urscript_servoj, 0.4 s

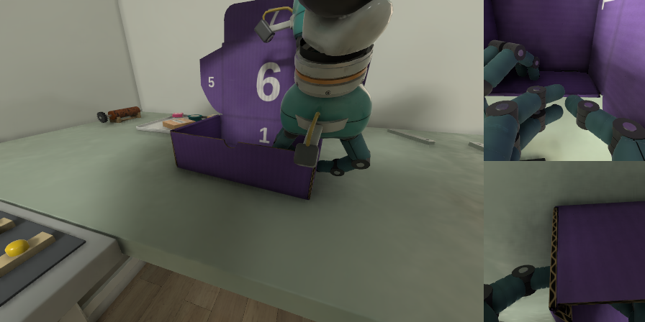R joints 118 39 -96 121 62 -84 35, 459 -29 821, 47 -10 -88, 21 98 0, 5, tips 0 -12 126, 12 10 127, -12 10 127. L joints 109 39 -64 91 91 -89 -117, 507 -25 910, 2 -16 -99, 98 -21 5, 0, tips 0 9 145, 12 -8 147, -12 -8 147. Torso joints 396. Base. Head 13 25. Camera 186 20 954, 88 20 -42, 23 -97 0
servoj([2.0641, 0.6830, -1.6781, 2.1043, 1.0790, -1.4654, 0.6051]) # right
rq_move(245) # right
set_thumb([0.000, -0.012, 0.126]) # right
set_index([0.012, 0.010, 0.127]) # right
set_middle([-0.012, 0.010, 0.127]) # right
servoj([1.8975, 0.6754, -1.1241, 1.5899, 1.5808, -1.5559, -2.0354]) # left
rq_move(254) # left
set_thumb([0.000, 0.009, 0.145]) # left
set_index([0.012, -0.008, 0.147]) # left
set_middle([-0.012, -0.008, 0.147]) # left
set_torso([0.396])
set_base([0.000, 0.000, 0.0000])
set_head([0.2279, 0.4365])

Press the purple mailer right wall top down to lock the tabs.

servoj([2.0572, 0.6772, -1.6851, 2.0953, 1.0716, -1.4613, 0.6047]) # right
rq_move(251) # right
set_thumb([0.000, -0.010, 0.127]) # right
set_index([0.012, 0.009, 0.129]) # right
set_middle([-0.012, 0.010, 0.128]) # right
servoj([1.8927, 0.6323, -1.1472, 1.5645, 1.5520, -1.5500, -2.0238]) # left
set_middle([-0.012, -0.008, 0.146]) # left
set_base([0.000, 0.000, -0.0003])
